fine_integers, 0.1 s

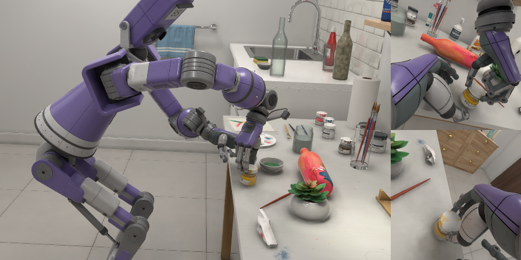R 516 -295 60, 0 -1 -100, -55 -84 0, 35, tips 14 21 124, 25 74 126, 6 68 124, -10 43 56. L 486 -230 59, 23 -85 -47, -97 -26 -1, 67, tips 15 -6 124, 24 -88 125, 7 -87 125, -10 -41 66. Camera 353 -1591 612, -1 95 -32, 100 2 4
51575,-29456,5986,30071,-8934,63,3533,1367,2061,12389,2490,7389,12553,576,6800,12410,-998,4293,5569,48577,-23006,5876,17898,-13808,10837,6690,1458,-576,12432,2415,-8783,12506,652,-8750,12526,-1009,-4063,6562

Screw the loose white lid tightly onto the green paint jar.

51610,-29485,5919,30070,-8936,46,2030,1926,5904,10994,2153,5127,11907,591,5557,11904,-997,4309,5574,50092,-24473,4697,17948,-13741,10758,6676,1465,-562,12434,2423,-8809,12513,468,-8734,12537,-1011,-4076,6512
